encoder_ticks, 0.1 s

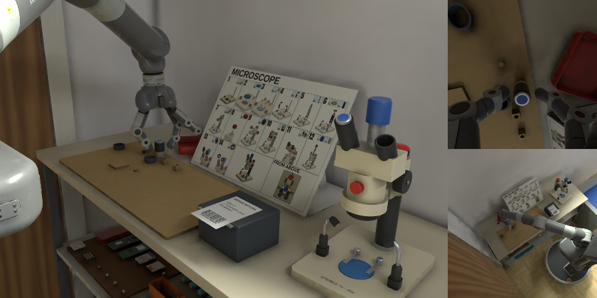R joints -40 63 -18 62 -1 66 24, 680 362 49, 5 -2 -100, 94 -33 5, 42, tips 0 -33 176, 30 124 157, 0 31 178, -30 125 157. Torso joints 733. Base. Camera -58 -649 473, 66 67 -34, 71 -70 1
1587,2764,1840,2750,2038,2795,2320,42,0,-33,176,30,124,157,0,31,178,-30,125,157,733,0,0,2048

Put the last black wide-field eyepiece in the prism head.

1587,2764,1840,2750,2038,2794,2321,33,0,-30,176,30,124,157,0,27,178,-30,124,158,733,0,0,2048
